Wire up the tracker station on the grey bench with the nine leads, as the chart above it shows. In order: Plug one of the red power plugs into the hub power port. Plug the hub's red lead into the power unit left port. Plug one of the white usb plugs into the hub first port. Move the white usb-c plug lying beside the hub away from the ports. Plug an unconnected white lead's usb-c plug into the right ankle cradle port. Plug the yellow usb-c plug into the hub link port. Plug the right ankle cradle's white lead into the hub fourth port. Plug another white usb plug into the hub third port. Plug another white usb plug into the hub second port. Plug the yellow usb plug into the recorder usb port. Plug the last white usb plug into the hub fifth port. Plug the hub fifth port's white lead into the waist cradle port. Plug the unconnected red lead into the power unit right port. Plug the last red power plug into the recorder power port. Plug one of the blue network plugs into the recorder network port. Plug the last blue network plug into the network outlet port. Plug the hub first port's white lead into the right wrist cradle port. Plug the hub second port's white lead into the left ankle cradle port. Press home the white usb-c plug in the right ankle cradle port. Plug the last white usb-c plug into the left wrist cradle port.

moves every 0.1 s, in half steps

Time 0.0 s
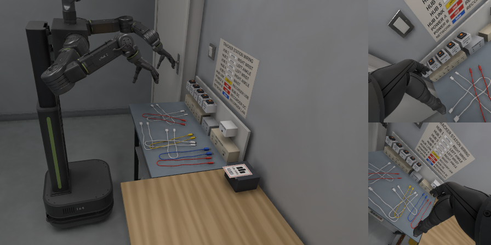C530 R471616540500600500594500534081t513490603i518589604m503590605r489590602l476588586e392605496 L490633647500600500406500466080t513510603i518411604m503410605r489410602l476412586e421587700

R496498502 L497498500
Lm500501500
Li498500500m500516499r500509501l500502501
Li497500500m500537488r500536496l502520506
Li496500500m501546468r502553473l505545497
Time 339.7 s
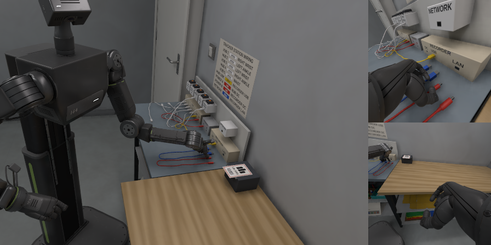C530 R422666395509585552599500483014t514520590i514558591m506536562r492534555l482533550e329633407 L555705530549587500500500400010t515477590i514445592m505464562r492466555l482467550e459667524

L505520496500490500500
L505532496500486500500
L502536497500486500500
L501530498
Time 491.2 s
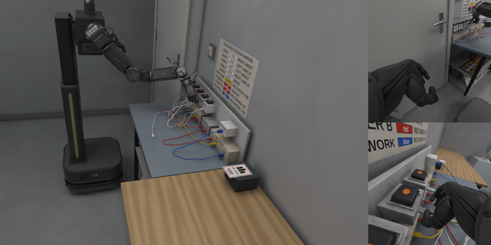C530 R542676624546588508517500402012t514522590i514557591m505537561r491534552l482533548e442648647 L392666794503585447400500495010t514477590i514444591m505464562r491466556l482467550e298635791

R520484417503488490500r500500502l500500501
R524502415503488490500l500500501
R522516424502490491500
R517526448500492493500
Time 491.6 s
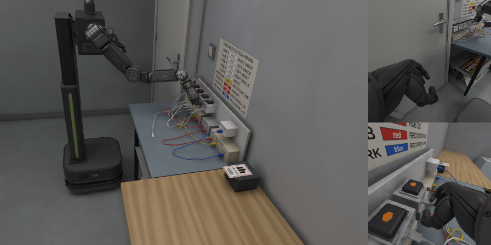C530 R546674612550586513524501403012t514522590i514557591m505537562r491534555l482533550e443645640 L392666794503585447400500495010t514477590i514444591m505464562r491466556l482467550e298635791

R511530468r500499501
R506530485
R505526494
R501522498
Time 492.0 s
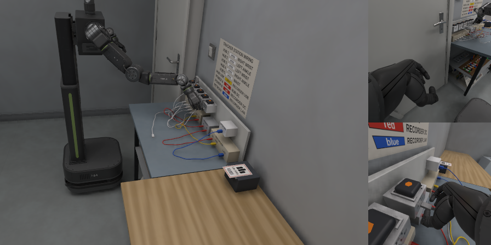C530 R548679608551585514526500404012t514523590i514557591m505537562r491534556l482533550e444643638 L392666794503585447400500495010t514477590i514444591m505464562r491466556l482467550e298635791

R500516500
hold
hold
hold
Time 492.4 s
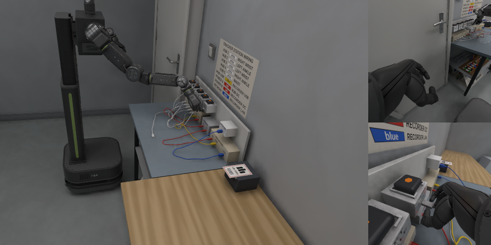C530 R548681608551585514526500404012t514523590i514557591m505537562r491533556l482533550e445643638 L392666794503585447400500495010t514477590i514444591m505464562r491466556l482467550e298635791

hold
Rt500505500i500495500
R498500499
Ri500495500
Ri501495500
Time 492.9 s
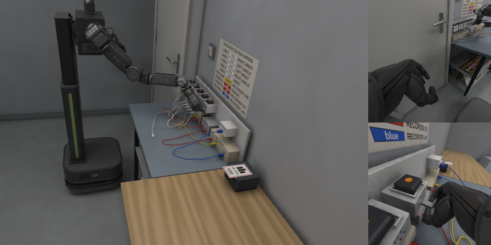C530 R548681608551585514526500404005t514527590i515552592m505537562r491533556l482533550e445643638 L392666794503585447400500495010t514477590i514444591m505464562r491466556l482467550e298635791

Ri500495500
R498498499t500501500i500500499
Rt501501499i501496498
Rt502510494i503488493m500500498r500500498l501500499
